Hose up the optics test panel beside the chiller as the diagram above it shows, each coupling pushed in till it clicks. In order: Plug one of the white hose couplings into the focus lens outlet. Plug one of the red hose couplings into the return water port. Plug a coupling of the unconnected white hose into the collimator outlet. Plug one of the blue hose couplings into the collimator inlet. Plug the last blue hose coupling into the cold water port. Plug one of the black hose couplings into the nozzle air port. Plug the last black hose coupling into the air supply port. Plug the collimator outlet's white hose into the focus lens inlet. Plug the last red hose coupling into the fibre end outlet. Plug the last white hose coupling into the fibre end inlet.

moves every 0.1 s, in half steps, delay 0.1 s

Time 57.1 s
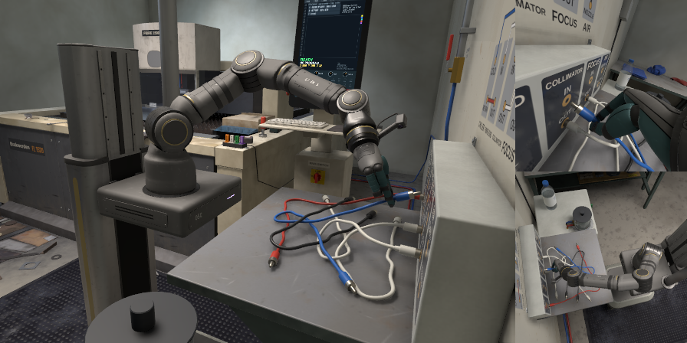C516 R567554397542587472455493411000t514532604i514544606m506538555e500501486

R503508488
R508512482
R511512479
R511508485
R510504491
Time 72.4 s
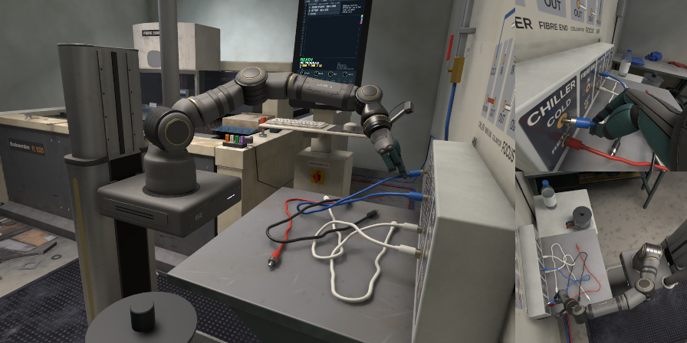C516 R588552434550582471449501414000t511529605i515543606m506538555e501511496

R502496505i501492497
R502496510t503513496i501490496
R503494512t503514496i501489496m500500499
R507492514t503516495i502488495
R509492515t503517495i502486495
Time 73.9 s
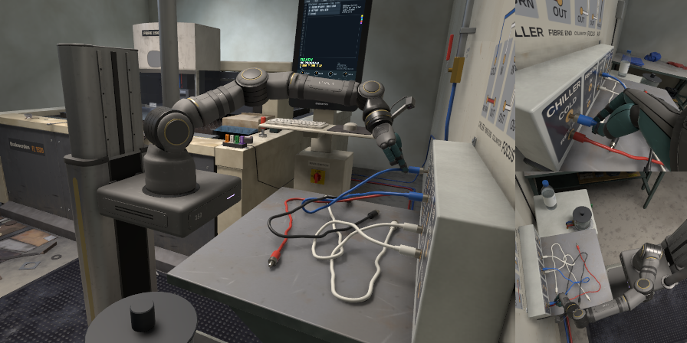C516 R589549438550582471449501414000t508532604i514545606m506538553e502511495

R527502492
R525502491
R525504491
R524506490
hold
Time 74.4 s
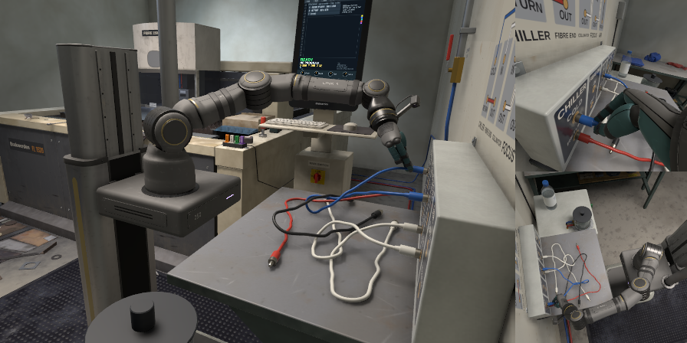C516 R592549437549582471449500414000t505533604i514546606m506538553e504514492

R517504496
hold
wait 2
R505504498
R497504501
R492506503
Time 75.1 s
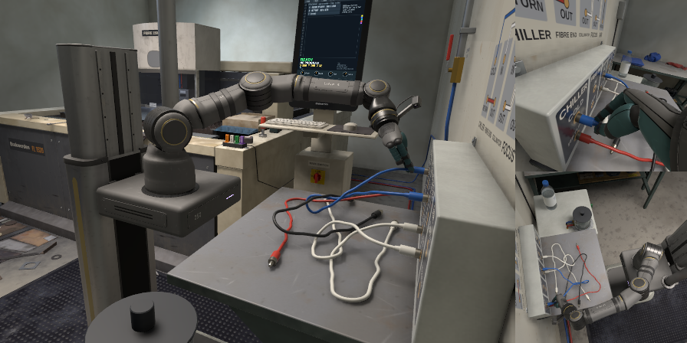C516 R592549437550582471449501414000t505534604i514546606m506538553e504513492

R492506503
Rt508513495i503483493m500500502
Rt507501499i500497498m500499506
Rt506493500i499506499m500499507
R497500501t506493501i499508499m500500505
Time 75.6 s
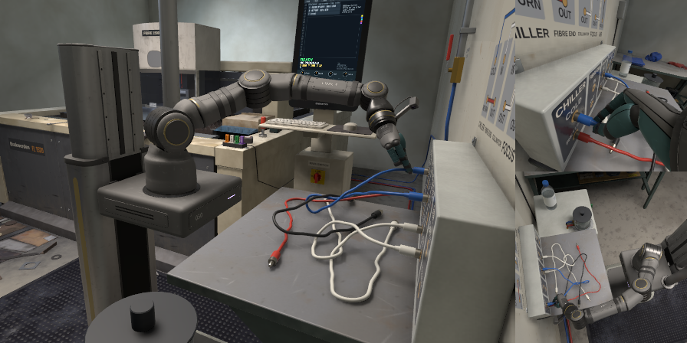C516 R591549438550582471449501414000t508532604i514546606m506537557e503512494

Rt504493501i499507499m500500504
Rt502496501
Rt500499500i500501500
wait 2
R485480504
R471456512500498500500
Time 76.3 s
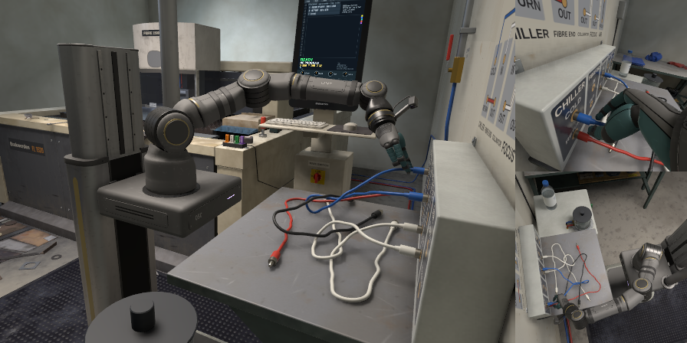C516 R591549438550582471450501414006t513526605i513553605m506536562e503512494

R448440519501484503500
R433442524501466507500
R428464521503446514500
R432488517501434518500
R441508510500426520500
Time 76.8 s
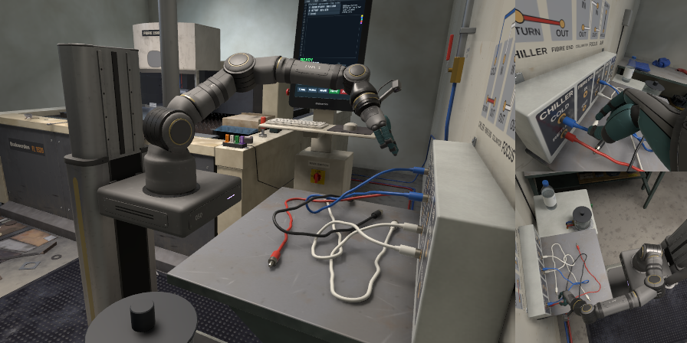C516 R582539442552583479463500407006t513526605i513553605m506536562e490500500

R449520509498424521500
R453528508496422520500
R457532508494422519500
R459538509492422518500
R462542508490422518500
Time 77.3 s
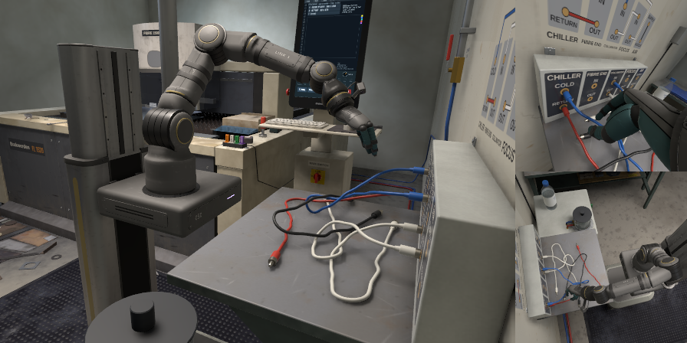C516 R571542445544590504516497401006t513526605i513553605m506536562e472483494

R464548508489424515500
R466554509487426514500
R468560508488432512500
R473564508489440511500
R482566507491456505500
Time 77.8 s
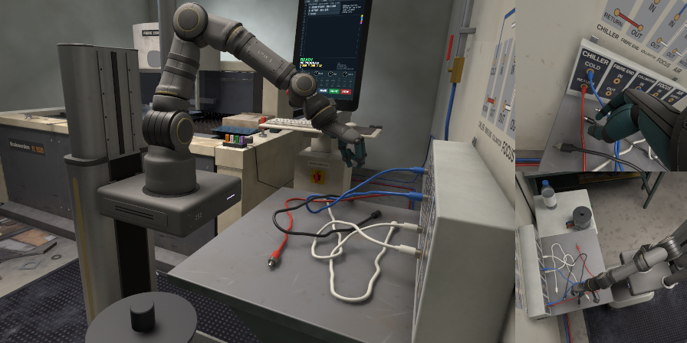C516 R563552448528595516564494424006t513526605i513553605m506536562e464475477

R490564504495472502500
R495548502497486501500
R498530499
hold
R501506498
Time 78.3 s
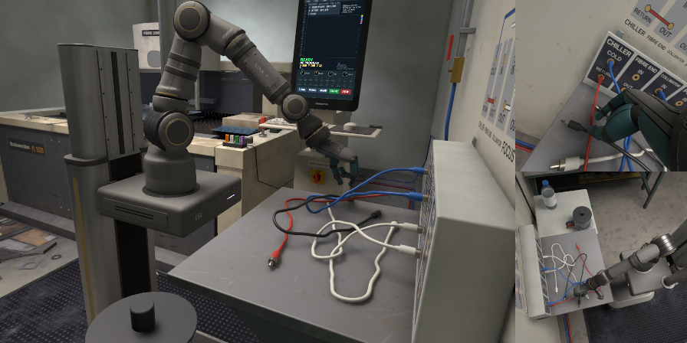C516 R560563449522596517579493439006t513526605i513553605m506536562e467475472

hold
hold
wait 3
R503502497
R505502498
hold
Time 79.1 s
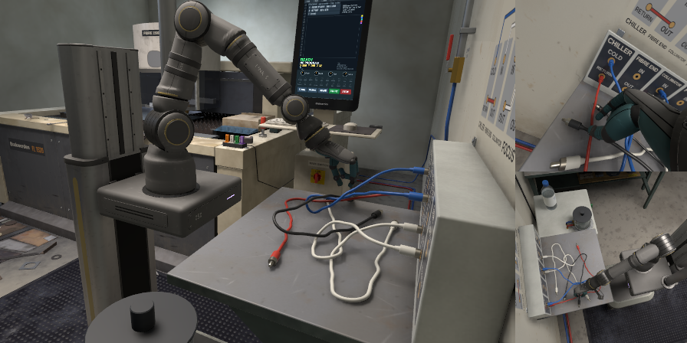C516 R560563449522596517579493439006t513526605i513553605m506536562e467475472

hold
hold
R504516500503498499500
R507530503505498498500
R509542504506498496500
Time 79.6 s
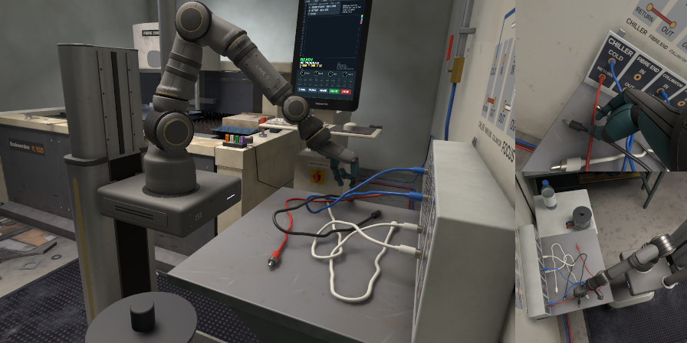C516 R560564449522596518579493440006t513526605i513553605m506536562e468475472

R509544504
R507540503503500497500
R504536502
R502528501
R501520498
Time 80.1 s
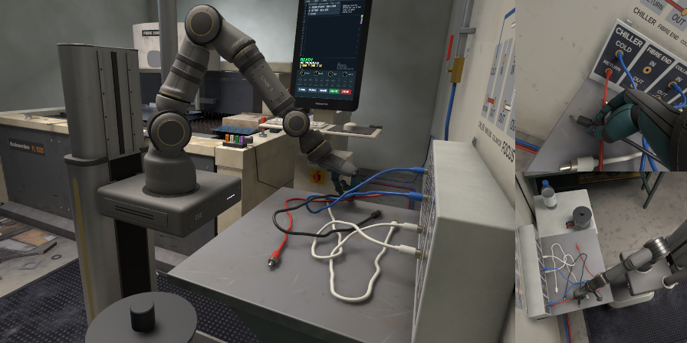C516 R562571450523595520580493440006t513526605i513553605m506536562e474477471

R503512499
hold
R501504498
Rt500503500i500499501
Rt500505500i500497501
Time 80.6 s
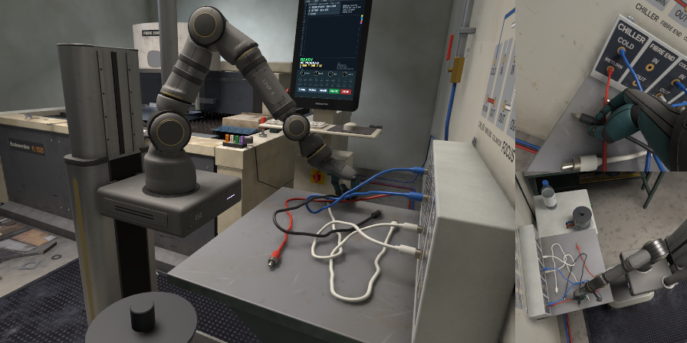C516 R562573451523595520579493440006t513526605i513553605m506536562e476477471

Rt500505500i501496500
Rt500505500i501493500
Rt500505500i501494500
Rt500503499i500497499
Rt500509498i501491497m500500499
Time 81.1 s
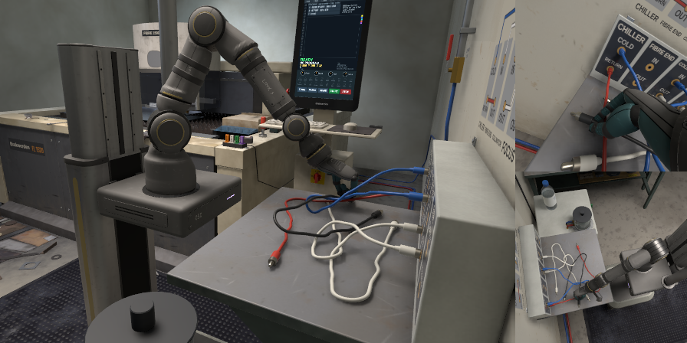C516 R562573451523595520579493440000t513531605i514548607m506536562e475477471

Rt500511497i501489496m500500497
hold
Rm500500497
Rt501510496i502488496m500500497
hold
Rm500500497
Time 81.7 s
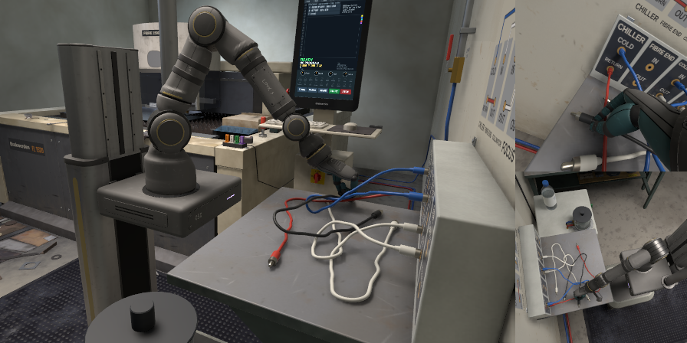C516 R562573451523595520579493440000t513533605i513548606m506537558e475477471

Rt501511496i502488496
Ri502488496m500500497
R501496498t501512496
R499484497i502487495
R498470495m500501499
R495458491t501513496
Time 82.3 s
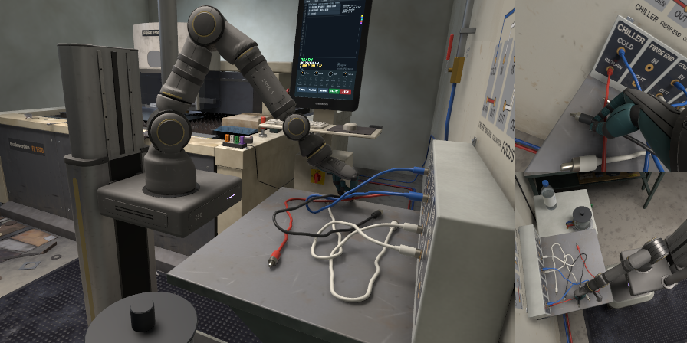C516 R562572451523595520579493440000t513532605i513547606m506537554e475477471

R494454489m500501499
R494454489
R497464492t501513495i503486495
R498478495
Rt501514495
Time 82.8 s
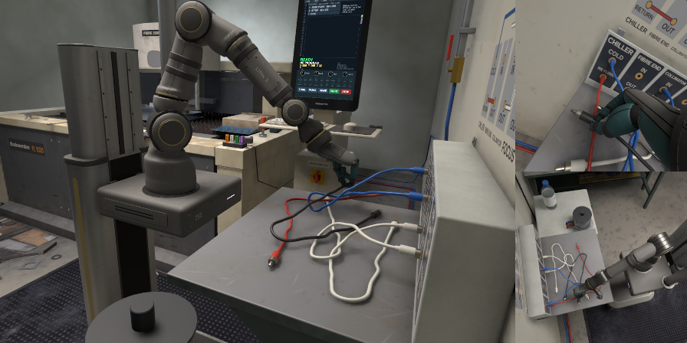C516 R561563449524595520579493440000t513532605i513548606m506538553e468475469

hold
Ri500485494
hold
Rt501515495
Ri503484494
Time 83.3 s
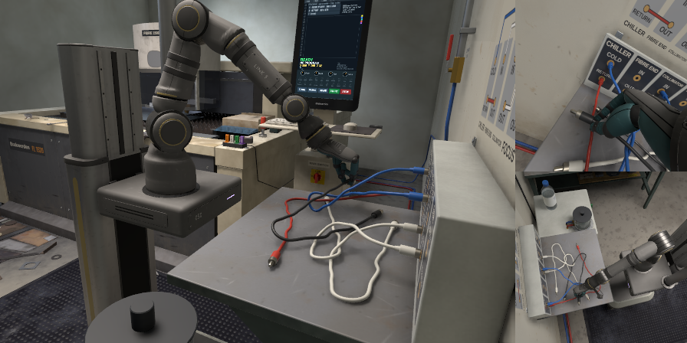C516 R561562449523595520579493440000t512533605i513548606m506538553e467474469

R500502496
R489488485502502501500
R477472468505508504500
R456458444513522510500
R442454423520536515500
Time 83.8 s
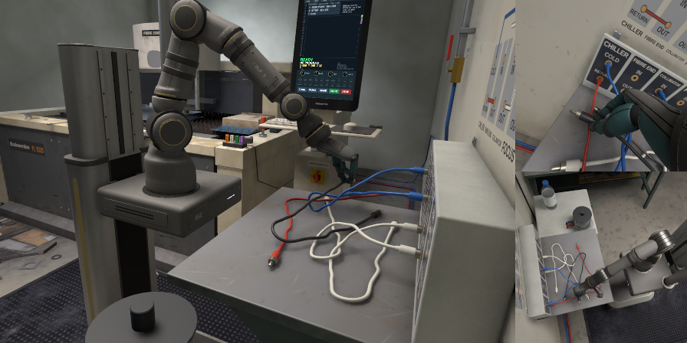C516 R560560447523595521579494439000t513533605i514548606m506538553e465474468

R432456404528550516500
R429462391530558515500
R430472383530564511500
R435480377525566507500
R442492371517568501500
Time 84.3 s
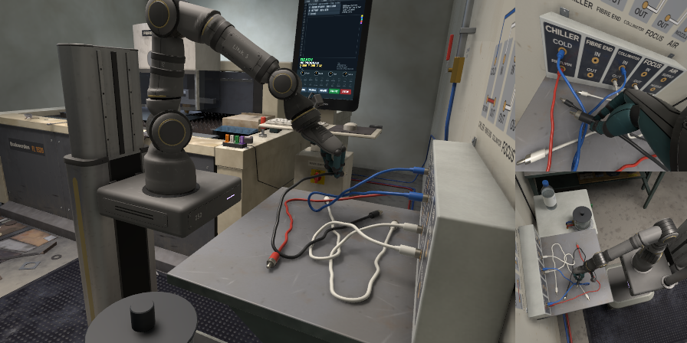C516 R547551429523593530554514417000t513533605i514548606m506538553e454472461

R451500366509570495500
R458512363497570492500
R468520360485568489500
R479528361473566491500e585512519
R489536363464562493500
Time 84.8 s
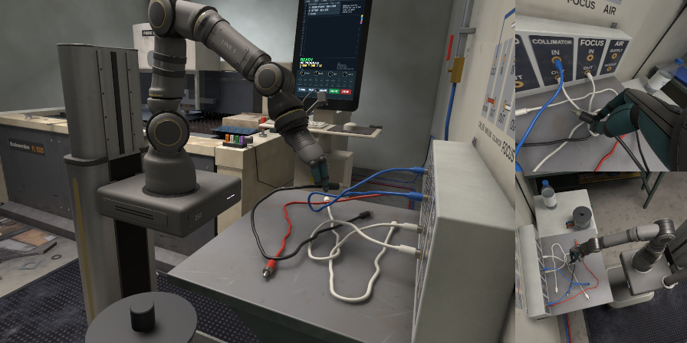C516 R537550402539590521510518402000t513533605i514548606m506538553e457472461

R502540364458558497500
R512544366454554502500
R523546369455550505500
R531550376456544507500
R540548391464536508500
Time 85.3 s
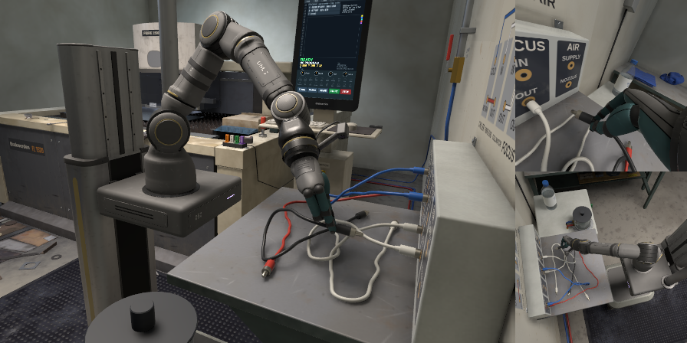C516 R536558373540589479469492405000t513533605i514548606m506538553e487484468

R544546408473526508500
R544538432482516506500
R540530452
R528518475
hold
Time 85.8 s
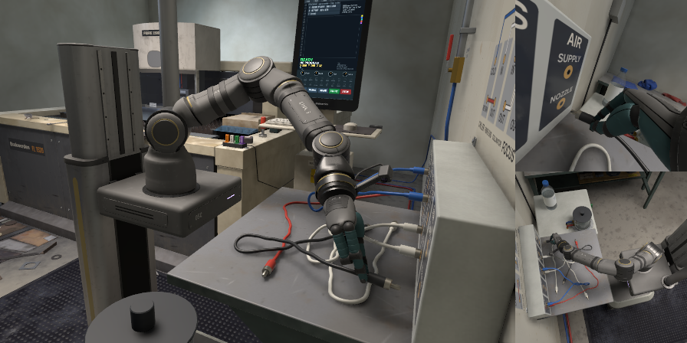C516 R544565355530585456453473416000t513533605i514548606m506538553e507506463

R506504496
hold
hold
hold
hold
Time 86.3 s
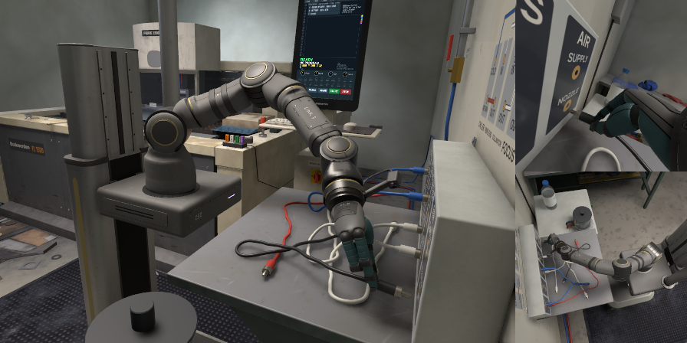C516 R546566353530584456453473416000t513533605i514548606m506538553e508508462

hold
R497502501
hold
hold
hold
hold
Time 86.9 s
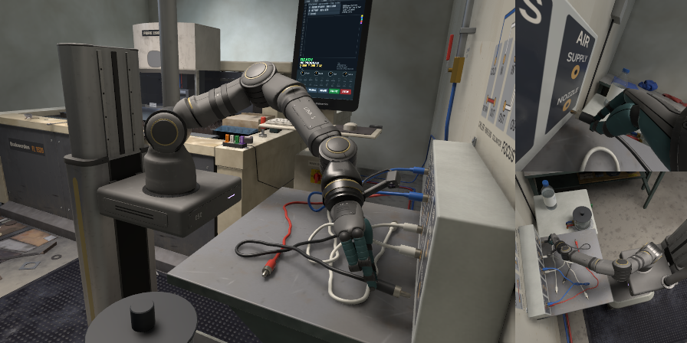C516 R546566353530584456453473416000t513533605i514548606m506538553e508508462

R504492500
R506482501
R508482501
R504490500
hold
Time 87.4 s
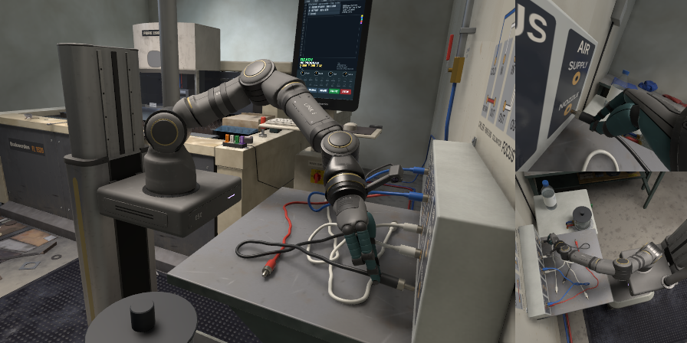C516 R547563353531584456453473416000t513533605i514548606m506538553e507507462

hold
hold
R503504497
R507504494
R509504493
R509502493
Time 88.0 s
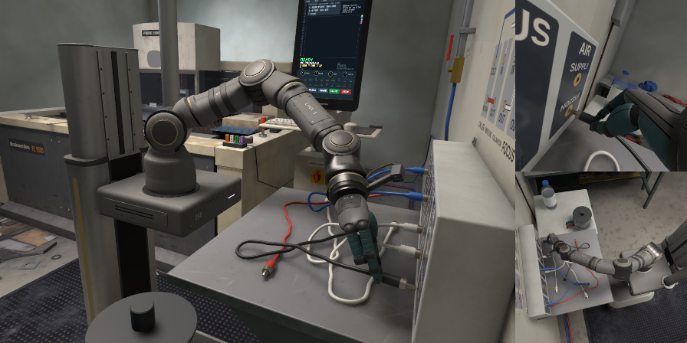C516 R548564353530584456453473416000t513533605i514548606m506538553e507507461

R505504493
R502506494
hold
hold
hold
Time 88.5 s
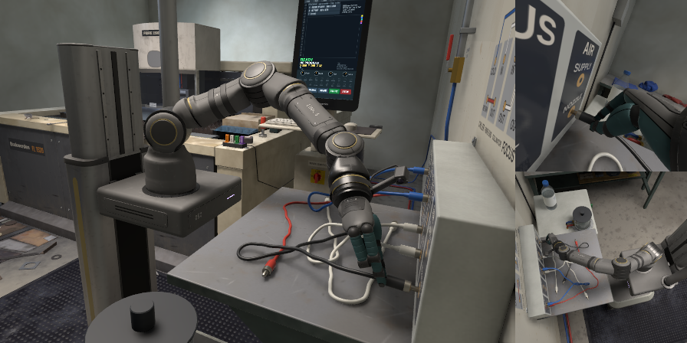C516 R548564352530585456453473416000t513533605i514548606m506538553e508508460

hold
R506504496t502517493i503481492
R511506494t502520491i503479490
R518506493t502521491i504478490
R524506495
R528504497
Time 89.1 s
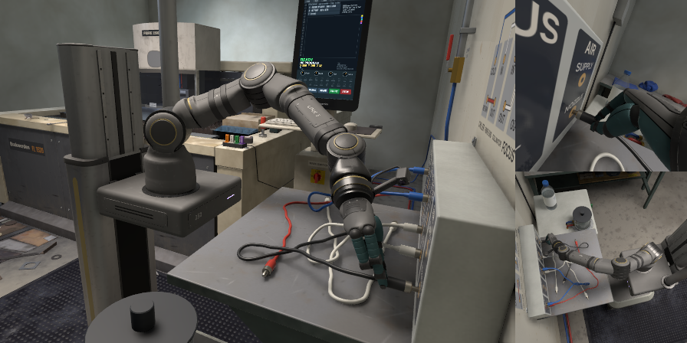C516 R549564352530585456453473416000t512534605i514548606m506538553e508509459

R528504497
R528502497
R528504497
hold
hold
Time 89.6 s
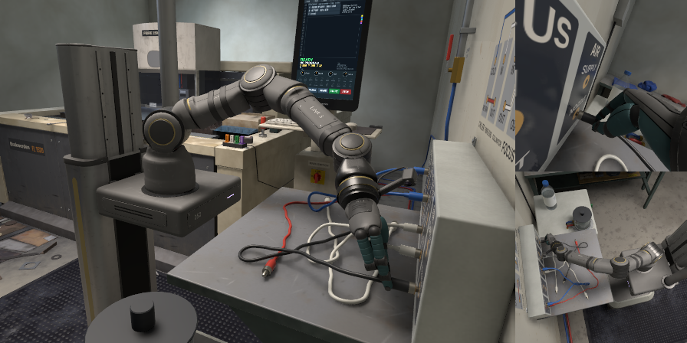C516 R551564351529585456452473417000t509535604i513550607m506538553e508511458

hold
hold
hold
hold
R518504499
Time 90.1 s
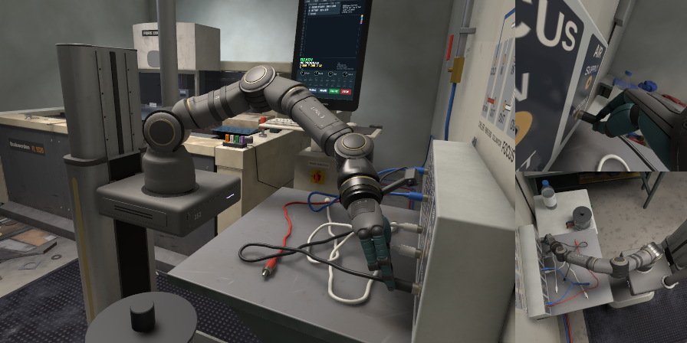C516 R552564351529585456452473416000t510536604i513550607m506538553e509511457

hold
R520504500
R522504500
R524506499
hold
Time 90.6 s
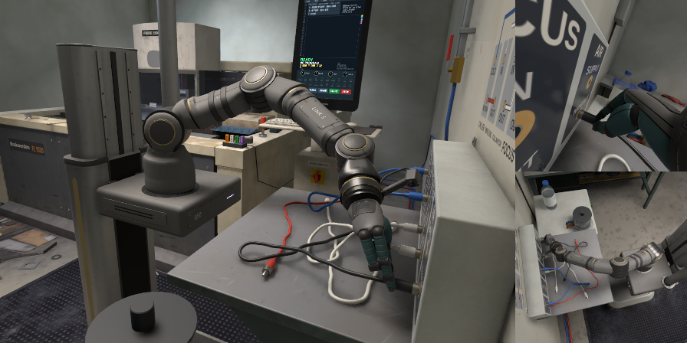C516 R552564351529585456452473417000t510536604i513550607m506538553e509511457

R527506498
hold
hold
hold
hold
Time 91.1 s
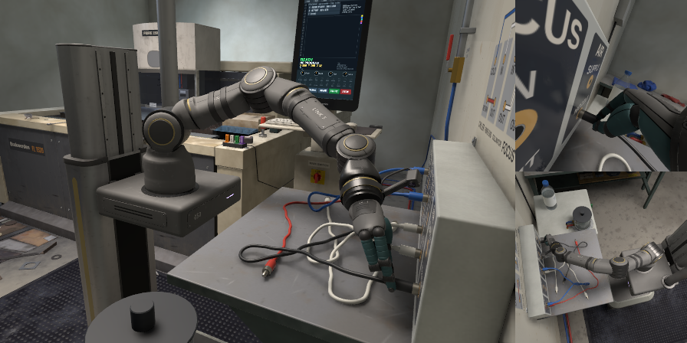C516 R552565351529585455452473417000t509536604i513550607m506538553e509511457

hold
hold
R522504499
R509504499
R494504499
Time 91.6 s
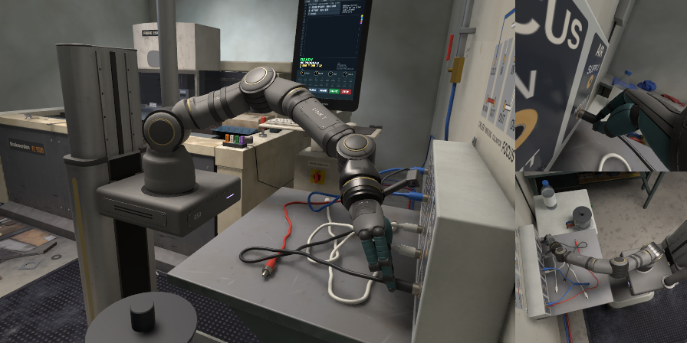C516 R552565351529585455452473417000t510536604i513550607m506538553e509511457

R489504500
R487504499t505517493
Rt503511495i503483493m500500502
Rt502500499i501494497m500499503
Rt501492500i500503499m499499508
